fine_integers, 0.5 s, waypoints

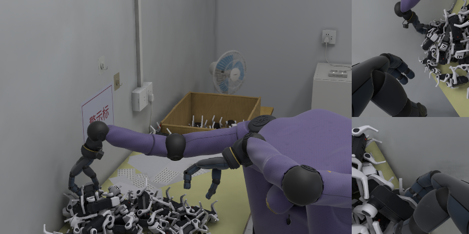R 674 -470 898, -22 13 -97, 89 -38 -26, 43, tips 17 5 106, 26 63 107, 7 63 107. L 475 -71 1022, 52 11 -84, -58 77 -26, 51, tips 17 -7 106, 26 -74 107, 7 -74 107. Camera 1238 1220 1778, -44 -83 -34, -88 48 -1
67384,-46978,89798,-24237,-16012,1748,4266,1657,523,10599,2632,6349,10720,718,6349,10720,47506,-7076,102245,-9044,24176,-1154,5117,1678,-698,10584,2632,-7376,10655,718,-7376,10655

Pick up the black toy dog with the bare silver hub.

67368,-46947,89765,-24229,-16008,1763,2504,1718,2642,10367,2632,5495,10358,718,6097,10559,47510,-7070,102235,-9047,24180,-1151,5132,1692,-663,10584,2632,-7429,10679,718,-7430,10679
